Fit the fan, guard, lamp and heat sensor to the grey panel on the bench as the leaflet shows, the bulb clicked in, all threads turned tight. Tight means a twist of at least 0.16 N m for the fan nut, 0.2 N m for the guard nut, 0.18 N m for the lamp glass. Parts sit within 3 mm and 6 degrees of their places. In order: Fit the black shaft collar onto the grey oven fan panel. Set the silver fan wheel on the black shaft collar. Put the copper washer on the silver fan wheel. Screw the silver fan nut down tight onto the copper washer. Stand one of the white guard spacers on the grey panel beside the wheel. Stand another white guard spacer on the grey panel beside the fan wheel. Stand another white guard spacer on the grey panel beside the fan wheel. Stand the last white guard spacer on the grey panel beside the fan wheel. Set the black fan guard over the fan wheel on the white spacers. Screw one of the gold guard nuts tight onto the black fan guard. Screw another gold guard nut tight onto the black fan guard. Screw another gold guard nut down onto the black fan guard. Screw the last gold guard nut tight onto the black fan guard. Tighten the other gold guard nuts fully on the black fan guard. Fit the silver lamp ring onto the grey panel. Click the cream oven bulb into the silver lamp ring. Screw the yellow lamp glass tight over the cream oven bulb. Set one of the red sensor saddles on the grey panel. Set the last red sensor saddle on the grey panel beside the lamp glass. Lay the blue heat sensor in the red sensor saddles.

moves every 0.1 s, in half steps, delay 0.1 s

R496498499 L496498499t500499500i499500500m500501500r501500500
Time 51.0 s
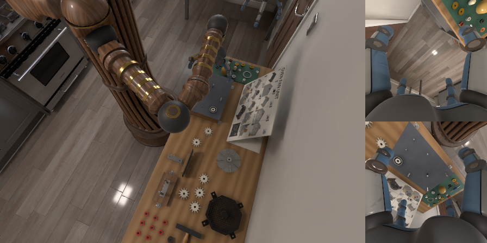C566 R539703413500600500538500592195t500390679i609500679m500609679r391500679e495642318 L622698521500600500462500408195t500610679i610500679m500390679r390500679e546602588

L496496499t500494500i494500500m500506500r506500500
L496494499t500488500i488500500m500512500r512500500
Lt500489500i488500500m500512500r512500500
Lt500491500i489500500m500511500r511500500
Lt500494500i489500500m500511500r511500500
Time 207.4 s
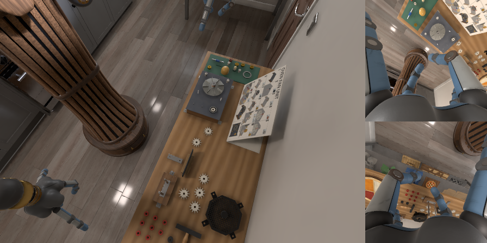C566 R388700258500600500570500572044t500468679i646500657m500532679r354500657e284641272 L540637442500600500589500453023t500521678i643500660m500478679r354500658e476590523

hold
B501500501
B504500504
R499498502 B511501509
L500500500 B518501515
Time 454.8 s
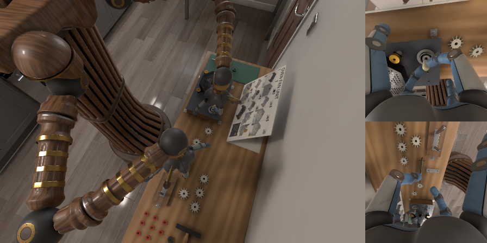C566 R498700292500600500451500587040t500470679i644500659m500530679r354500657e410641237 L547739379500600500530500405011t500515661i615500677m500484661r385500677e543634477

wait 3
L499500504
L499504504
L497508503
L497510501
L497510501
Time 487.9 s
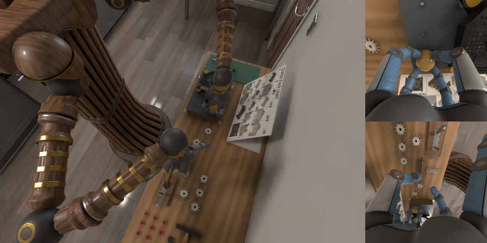C566 R498700292500600500451500587040t500470679i644500659m500530679r354500657e410641237 L548741379500600500472500596044t500532678i535501678m501468678r471499678e543627475

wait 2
Lt499486493i479500490m500522489r519499490
Lt500495498i493500497m500508497r507500497
Lt500501500i501500500m500499500r499500500
Lt500501500i501500500m500499500r499500500
L497496501t500502500i501500500m500499500r498500500
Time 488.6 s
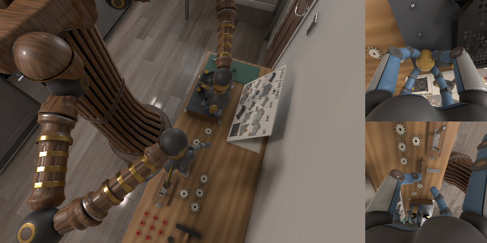C566 R498700292500600500451500587040t500470679i644500659m500530679r354500657e410641237 L548740379500600500480499598048t500533678i537501679m501466679r469499678e543627475

Lt500502500i501500500m500499500r498500500
Lt500503499i502500499m500498499r497500499
hold
Lt500501500i501500500m500497500r497500500
Lt500501501r496500501
L499500504498494499500t500501501r496501501
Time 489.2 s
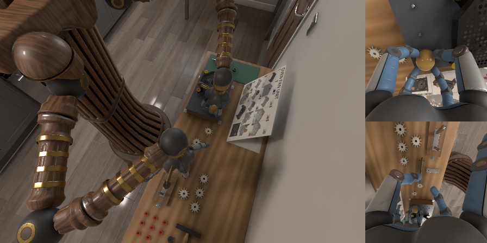C566 R498700292500600500451500587040t500470679i644500659m500530679r354500657e410641237 L548740379500600501480499598054t500537678i539501678m501463678r465499678e543627474

L499500504498462499500t500502501
L499498504500426500500m499499500
L497498501500410500500
L497498501500408500500
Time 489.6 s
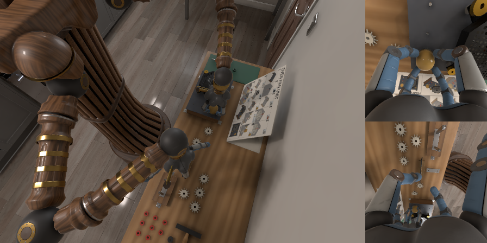C566 R498700292500600500451500587040t500470679i644500659m500530679r354500657e410641237 L548740379500600500438500578057t500538679i539501679m500462678r462500678e543627475

L497498501500408500500
L499498504500408500500
L499498504500408500500
L499498504500408500500
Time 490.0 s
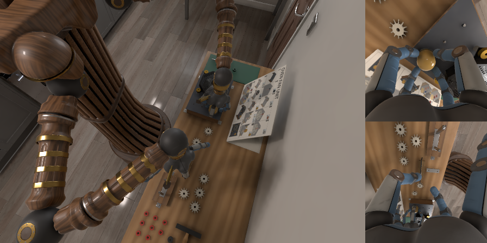C566 R498700292500600500451500587040t500470679i644500659m500530679r354500657e410641237 L548740379500600500402500520057t500538679i539501679m500462678r462500678e543627475

L499498502500408500500
L499498502500408500500
L497498501500408500500
L497500503500408500500
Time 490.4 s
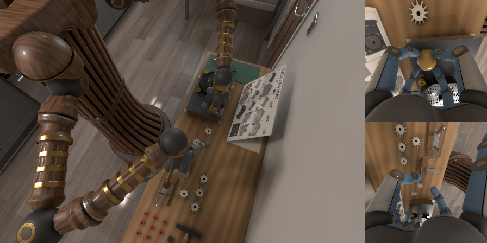C566 R498700292500600500451500587040t500470679i644500659m500530679r354500657e410641237 L548740379499600501413500451057t500538679i539501679m500462678r462500678e543628475

L497500503498408499500e500512504
L499498504498408499500
L499498504500408500500
L497500501500414500500
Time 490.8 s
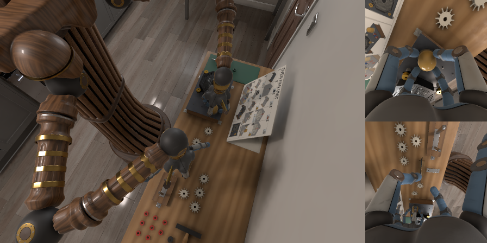C566 R498700292500600500451500587040t500470679i644500659m500530679r354500657e410641237 L548740380499600500457500410057t500538679i539501679m500462678r462500678e543629476

L498498499500446500500
hold
hold
Lt500497500i498499500m500502500r502500500
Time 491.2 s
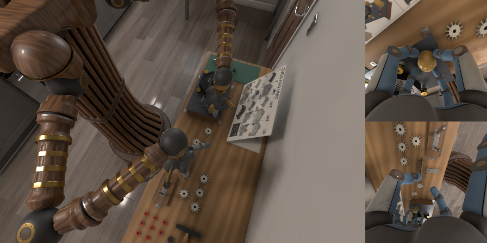C566 R498700292500600500451500587040t500470679i644500659m500530679r354500657e410641237 L548740379499600500488500401057t500538679i539501679m500462678r462500678e543629476

Lt500495500i496499500m500504500r504500500
hold
Lt500495500i496500500m500504500r504500500
Lt500501500i496500500m500504500r499500500
L499498504t500501500i496500500m500504500
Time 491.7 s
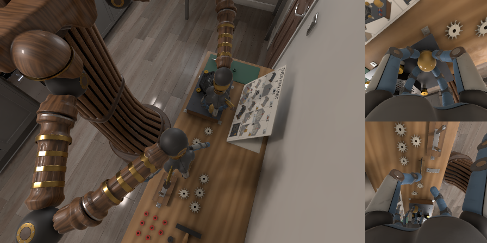C566 R498700292500600500451500587040t500470679i644500659m500530679r354500657e410641237 L548740379499600500488500401049t500534679i535500679m500465678r464500679e543629476

Li496500500m500501500
Li496500500m500499500
Li495500500
Lt500495498i495500498m500506498r506500498
Lt500487495i484500492m500518493r517500493
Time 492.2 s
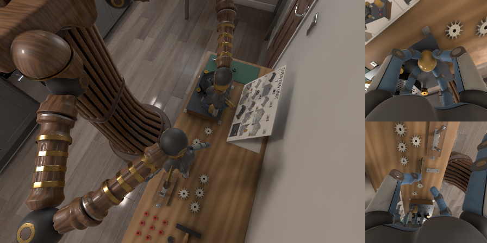C566 R498700292500600500451500587040t500470679i644500659m500530679r354500657e410641237 L548740379499600500488500401050t500536679i531500679m500466679r463500679e543629476

Lt500481491i475500485m500527486r527500487
Lt500480490i472500484m500528485r528500486
hold
Li474500485
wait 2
L497498503500534500500
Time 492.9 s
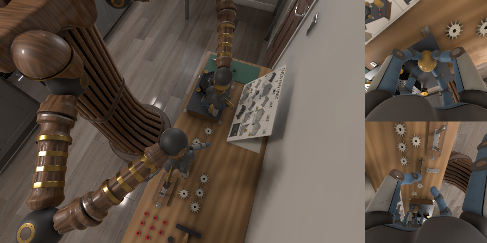C566 R498700292500600500451500587040t500470679i644500659m500530679r354500657e410641237 L548740379499600500488500401044t500533678i529500678m500470678r466500678e543629476

L497498503500568500500
L497498503500580500500
L497498503500582500500
L498498506498582499500
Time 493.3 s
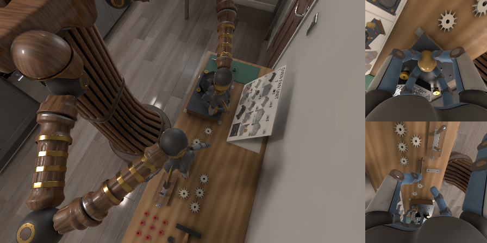C566 R498700292500600500451500587040t500470679i644500659m500530679r354500657e410641237 L548740379499600500450500413044t500533678i529500678m500470678r466500678e543629475

L498498506498578499500
L498498506500564500500
L498498506500550500500
L498498506501544498500
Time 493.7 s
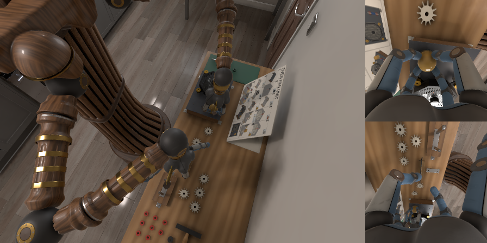C566 R498700292500600500451500587040t500470679i644500659m500530679r354500657e410641237 L548740379499600500410499457044t500533678i529500678m500470678r466500678e543628475

L498498506501542498500
L499498508500542500500
L499498508500542500500
L499498508500540500500
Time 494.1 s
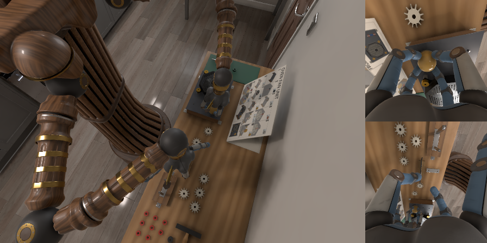C566 R498700292500600500451500587040t500470679i644500659m500530679r354500657e410641237 L547740379500600500401500488044t500533678i530500678m500470678r466500678e543628475

L499498508502540501500
L501498509502542501500i473502486m502527486r526499487
L501498509501542498500
L501498509501532498500
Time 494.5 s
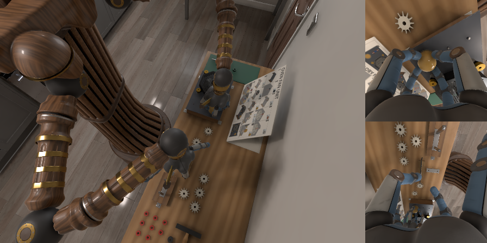C566 R498700292500600500451500587040t500470679i644500659m500530679r354500657e410641237 L547741379499600500401499515044t500533678i529499678m500470678r466501678e543628474

L501498509500520500500
L501498509500514500500
L501498509500514500500
L499498504500496500500
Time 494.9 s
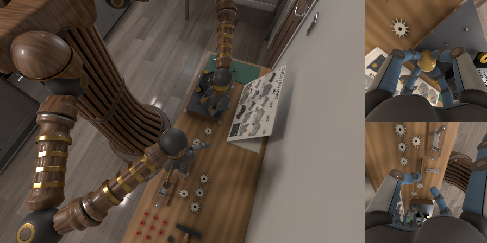C566 R498700292500600500451500587040t500470679i644500659m500530679r354500657e410641237 L547741378500600500406500533044t500533678i529499678m499470678r466501678e543627475

hold
hold
hold
hold
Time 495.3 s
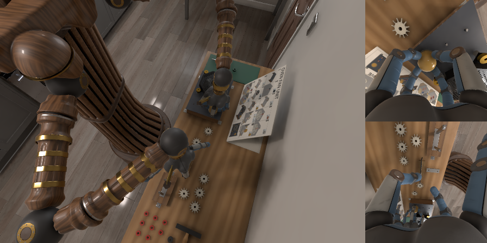C566 R498700292500600500451500587040t500470679i644500659m500530679r354500657e410641237 L547741378500600500404500530044t500533678i529500678m500470678r466500678e543628474

Lt500490496i486501494m501514494r514499495
Lt500499500i499500500m500501500r501500500
Lt500501500i501500500m500499500r499500500
Lt500501500i501500500m500499500r499500500
Lt500502499i501500499m500498499r498500499
Lt500502499i502500499m500498499r498500499
Lt500503499i503500499m500497499r497500499
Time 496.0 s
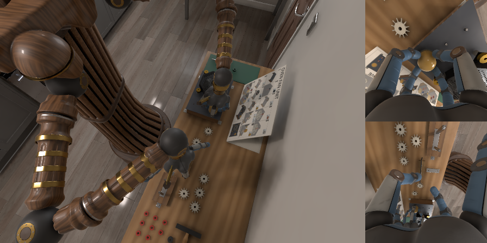C566 R498700292500600500451500587040t500470679i644500659m500530679r354500657e410641237 L547740379500600500405500530049t500536679i532500679m500467678r464500678e543627474

Lt500502500m500498500r499500500
L499498504500478500500t500501500r501500500
L500498506500440500500t500500501i504500501m500497501r500500501
L500498506500416500500
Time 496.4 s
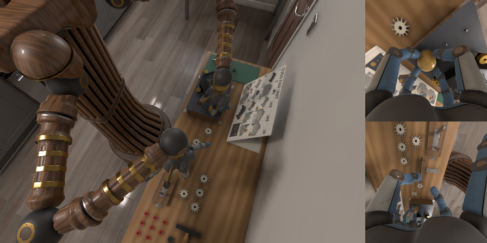C566 R498700292500600500451500587040t500470679i644500659m500530679r354500657e410641237 L547740379499600500403500524054t500538678i535500678m500465678r462500678e543627475

L499500504500408500500m500497501
L497500503500406500500t500501500r499500501
L497498501500406500500
L499498502498406499500
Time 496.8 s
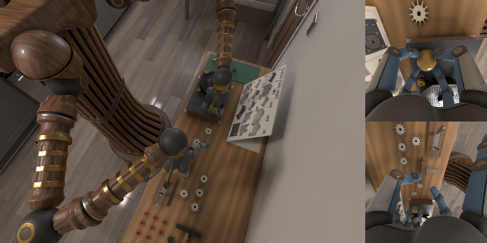C566 R498700292500600500451500587040t500470679i644500659m500530679r354500657e410641237 L547741379499600500410500457056t500538679i538500679m500462679r462500679e543628475

L499498504500408500500
L497498503500416500500t500497500i496500500m500503500r504500500
L497498501501450498500t500495500i495500500m500505500r506500500
Li495500500
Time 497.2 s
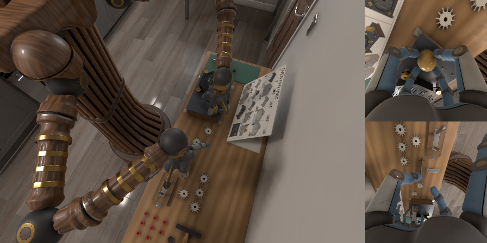C566 R498700292500600500451500587040t500470679i644500659m500530679r354500657e410641237 L547741379500600500457500410057t500539679i538500679m500462679r461500679e543628476

Lt500495500i494500500m500505500r506500500
Lt500500499i495500500m500505500r501500499
Lt500501500i499500500m500505500
Lt500494498i492500496m500507497r510500496
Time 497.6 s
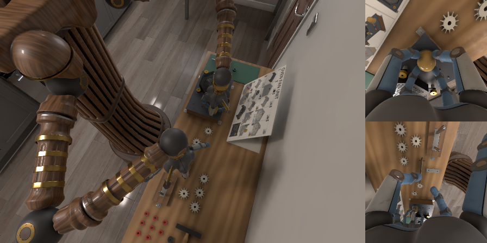C566 R498700292500600500451500587040t500470679i644500659m500530679r354500657e410641237 L547740379500600500463500407048t500535679i532500680m500467679r465500680e543628475

Lt500485495i482500491m500517492r521500491
Lt500479490i472500485m500526485r531499485
Lt500479489i472500484m500527484r531499484
Lt500480490i472501485
Lm500527485
hold
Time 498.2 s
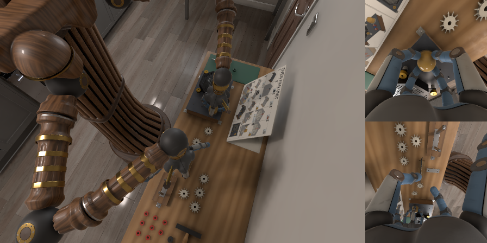C566 R498700292500600500451500587040t500470679i644500659m500530679r354500657e410641237 L547741379500600500463500407044t500533678i530499678m500469678r467500679e543628475

hold
L499498504500518500500
L499498504500534500500
L499498504500542500500
L499498504500542500500i474504485m504527485
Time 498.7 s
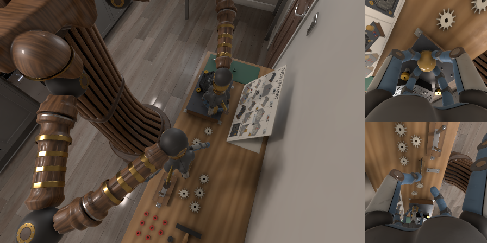C566 R498700292500600500451500587040t500470679i644500659m500530679r354500657e410641237 L548741379500600500449500414044t500533678i529497678m497469678r466503679e543628475

L496498505500534500500i475506486m506527485r531495484
L497498503500486500500i476508487m508527485r532493484
Li476510486m509527485r531491484
hold
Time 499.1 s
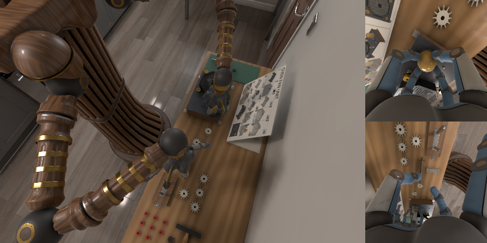C566 R498700292500600500451500587040t500470679i644500659m500530679r354500657e410641237 L548741379499600500446500416044t500533678i530497678m498469678r466502679e543628475

hold
Li473508485m505527485
Lt500490496i486504494m503514494r516497494
Lt500501500i500500501m500501500r501500500
Li501500500m500499500r499500500
Lt500501500i501500500m500499500r499500500
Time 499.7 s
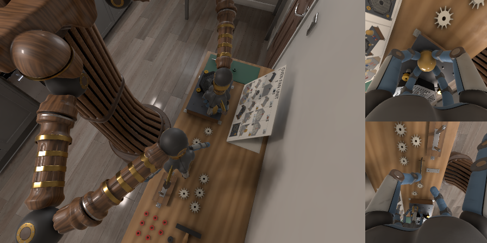C566 R498700292500600500451500587040t500470679i644500659m500530679r354500657e410641237 L548740379499600500446500416048t500535679i532497679m498468679r465503680e543628475

Lt500501499i502500499m501498499r499499499
Lt500502499i503501499m501498499r498499499
Lt500504499i504501499m501496499r497499499
Lt500503500i503500500m500497500
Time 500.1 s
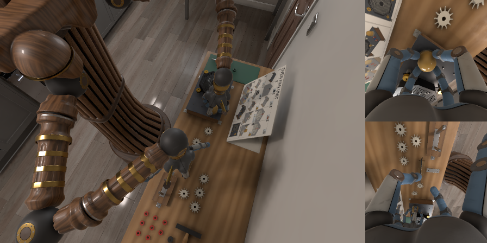C566 R498700292500600500451500587040t500470679i644500659m500530679r354500657e410641237 L548741379500600500445500416052t500537678i534498678m498465678r462502679e543628475

Lt500501500
Li503501501m501498501
L499486504t500500501r500499501
L499462504i503502501
L505440515t500496500i495502500m501505500r505498500
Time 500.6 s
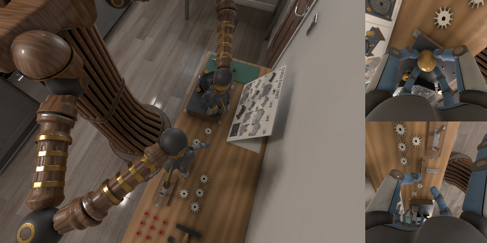C566 R498700292500600500451500587040t500470679i644500659m500530679r354500657e410641237 L548739379500600500445500416057t500539679i537499678m499462679r461501679e543626476

L518424537t500490500i489501500m501510500r511499499
L531434565t500497499i497500499m501503499r504499498
L545464591t500492497i489500495m500512495r513500495
L553490605500498500500t500497500i497500500m500503500r503500500
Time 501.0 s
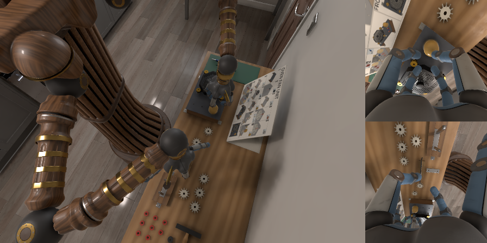C566 R498700292500600500451500587040t500470679i644500659m500530679r354500657e410641237 L553725389500600500445500416044t500533678i531500678m500469678r468500678e540617489

L556498608t500497501i498500502r501500502
L554500606t500499502i501500503m500499503r499500503
L554500606t500498499i497500499m500503499r503500499
L553500605t500489495i484500492m500516492r516500492
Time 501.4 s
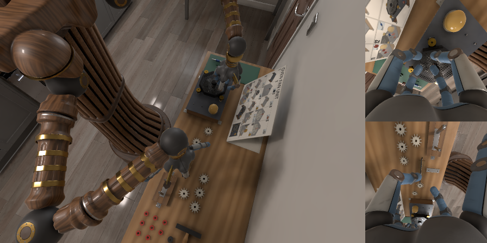C566 R498700293500600500451500587040t500470679i644500659m500530679r354500657e410641237 L564725409500600499446499416038t500529679i528500679m500472679r471500679e536616503

L552498607t500498499i497500499m500503499r503500499
L554498608t500493498i490500496m500509496r510500496
L556500608t500490495i486500492m500513493r514500493
L556502606501498498500t500502501i503500502m500497502r497500502
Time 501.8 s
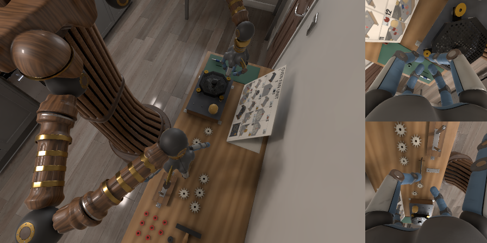C566 R498700292500600500451500587040t500470679i644500659m500530679r354500657e410641237 L577724435500600500446499416021t500522676i519500675m500481675r481500675e527616522

L553506605t500507504i511500506m500489506r490500506
L548522595r486500507
L540544581
L528560557i503500501
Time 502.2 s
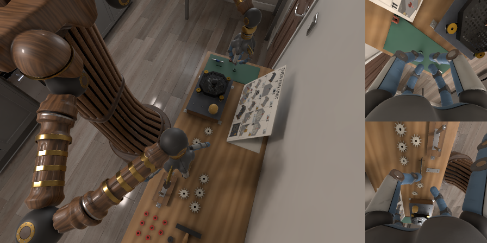C566 R498700293500600500451500587040t500470679i644500659m500530679r354500657e410641237 L589728457500600499447499415031t500526679i525500679m500475679r475500678e523621530

L514564531t500501500
L505552510
L501536503
L497520501
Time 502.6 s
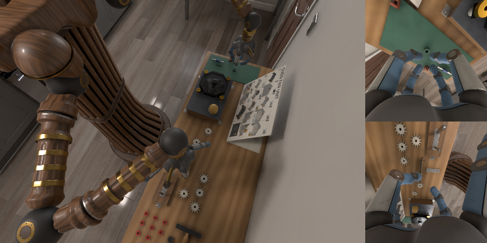C566 R498700293500600500451500587040t500470679i644500659m500530679r354500657e410641237 L592740463500600500447499415034t500527679i527500679m500473679r473500679e523627530

L496508500
hold
hold
hold
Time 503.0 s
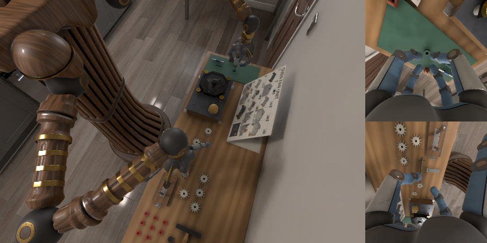C566 R498700293500600500451500587040t500470679i644500659m500530679r354500657e410641237 L592743463500600500447500415034t500527679i527500679m500473679r473500679e523629530

hold
L498500499
hold
L498500499
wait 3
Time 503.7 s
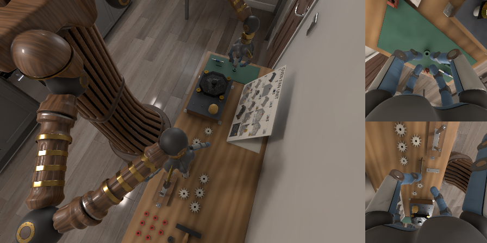C566 R498700293500600500451500587040t500470679i644500659m500530679r354500657e410641237 L592743463500600500447500415034t500527679i527500679m500473679r473500679e524629530

L497520503
L497542503500498500500
L497554503
L497552501500498500500
L498542499
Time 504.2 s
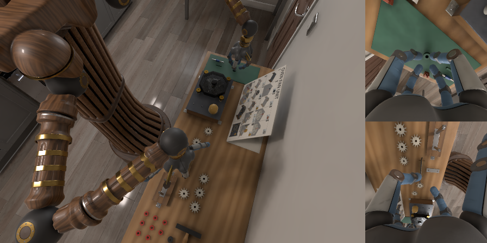C566 R498700293500600500451500587040t500470679i644500659m500530679r354500657e410641237 L592753463500600500447500415034t500527679i527500679m500473679r473500679e525636528

L497528501
L497514501
hold
hold
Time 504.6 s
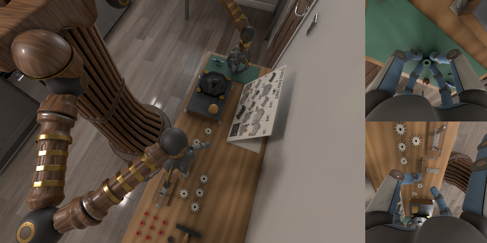C566 R498700293500600500451500587040t500470679i644500659m500530679r354500657e410641237 L592758463500600500448500415034t500527679i526500679m500473679r473500679e525638527

Lt500497500i497500500m500503500r502500500
Lt500495500i495500500m500505500r505500500
Li494500500m500506500
Lt500495500i494500500m500506500r505500500
Lt500495500i494500500m500506500r501500500
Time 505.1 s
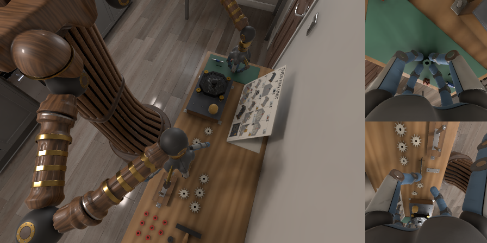C566 R498700293500600500451500587040t500470679i644500659m500530679r354500657e410641237 L592758463500600500448500415026t500523679i523500679m500477679r476500679e525638527

Lt500495500i494500500m500506500
Lt500501499i494500499m500506499
Lt500501499i496500499m500502499
Lt500491495i490500494m500512493r511500494
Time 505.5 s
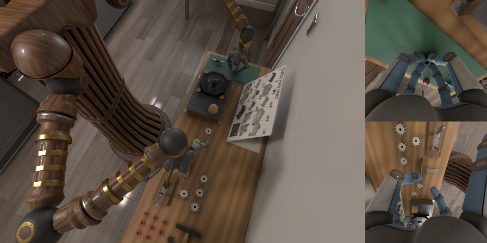C566 R498700293500600500451500587040t500470679i644500659m500530679r354500657e410641237 L592758463500600500448500415020t500521679i517500680m500481680r476500679e525638527

Lt500484493i482500489m500519489r520500490
Lt500483492i479500487m500522487r523500488
Lt500486493i483500490m500519489r519500490
Lr519501490
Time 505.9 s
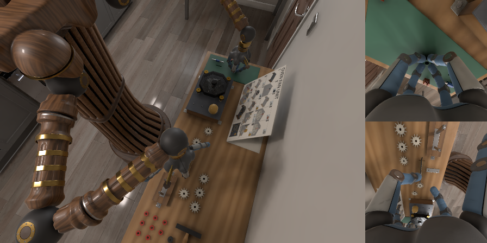C566 R498700293500600500451500587040t500470679i644500659m500530679r354500657e410641237 L592758463500600500448500415017t500519679i515500679m500482679r479499679e525638527

Lm500520489
hold
L497498501500498500500
L497498507500494500500
L497498514500490500500
L497498518500486500500t500486492i481499489m499520488r520502489
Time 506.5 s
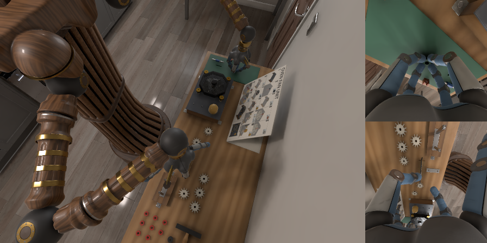C566 R498700293500600500451500587040t500470679i644500659m500530679r354500657e410641237 L592758463500600500450500413017t500519679i516501679m500483679r479499679e525638527

L497498520500486500500t500484491i479498487m499523486r522502487
L497498518500486500500t500485492i481498488m498521487r520503488
L496498516500486500500t500484491i479498487m498523486r522503487
L496498516500486500500t500482490i476498485m498525484r525503485
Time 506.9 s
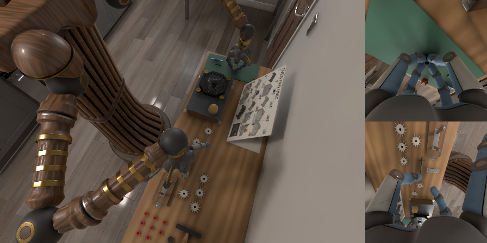C566 R498700293500600500451500587040t500470679i644500659m500530679r354500657e410641237 L591758467500600500461500408016t500519679i515501679m501483679r479499678e523638530

L496498518500488500500t500481489i475497484m498526483r526504484
L496498518500488500500m497526483
L496498516500488500500t500486492i481497488m498520488r520504489
L498498510501492498500t500495498i493499497m499507497r507501497
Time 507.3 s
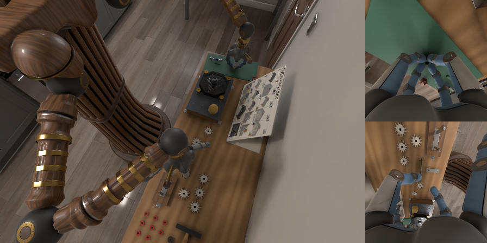C566 R498700293500600500451500587040t500470679i644500659m500530679r354500657e410641237 L591758471500600500469500405016t500519679i515502679m501483679r479499678e522638532

Lt500501500i501500500m500499500r499500500
L497498501500498500500t500501500i501500500m500499500r499500500
L497500501t500502499i502500499m500498499r498500499
Lt500502499i502500499m499498499r498500499
